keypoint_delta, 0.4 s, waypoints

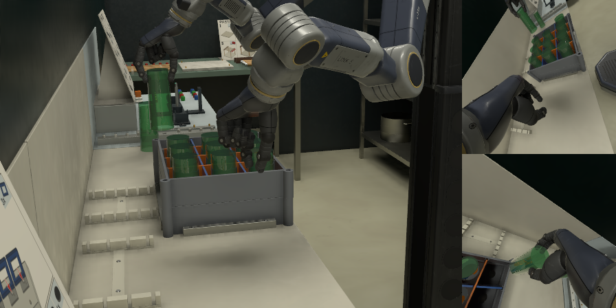R -178 213 1432, 0 100 0, -99 0 10, 41, tips 15 17 124, 24 74 125, 6 73 125, -10 42 56, -22 42 51. L 28 283 945, 0 100 0, 57 0 -82, 5, tips 15 -32 124, 16 -61 125, 6 -43 74, -10 -40 66, -21 -39 60. Base. Camera 475, -1 27 96, 100 3 0

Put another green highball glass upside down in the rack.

R538506447487500506515500494t500520496i499491498m500489497r500501500l501499501 L500500500498500504503500496t500500500i499501500m500500500r500500500l500500500 B500500500
